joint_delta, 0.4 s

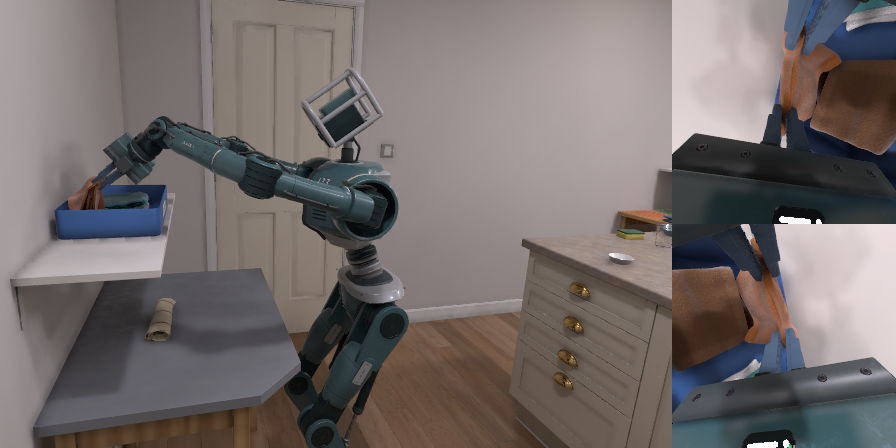R joints 108 16 -87 61 73 -59 -45, 709 -51 1228, 77 23 -60, 62 -1 79, 7. L joints 107 13 -86 58 72 -61 -45, 711 37 1224, 76 -21 -61, -63 0 -78, 8. Torso joints 400. Base. Camera 514 1330 1426, -32 -92 -24, -95 32 4

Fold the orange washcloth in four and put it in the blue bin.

R506504514511546434494499 L504506515516545435497497
